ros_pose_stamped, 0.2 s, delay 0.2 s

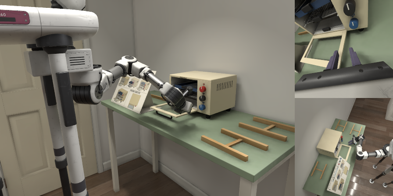R 744 -69 76, 72 40 -57, 33 -92 -22, 34. Base. Camera -22 -829 430, 54 80 -25, 82 -57 -4
pose: {position: {x: 0.7442, y: -0.0686, z: 0.0760}, orientation: {x: -0.879, y: -0.104, z: -0.432, w: 0.174}}
gripper: {position: 0.0336}
base: {forward: 0.0000, left: 0.0000, turn_left: 0.000}

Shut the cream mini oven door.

pose: {position: {x: 0.6558, y: -0.0390, z: 0.0540}, orientation: {x: -0.865, y: -0.347, z: -0.333, w: 0.143}}
gripper: {position: 0.0140}
base: {forward: 0.0001, left: 0.0000, turn_left: 0.000}
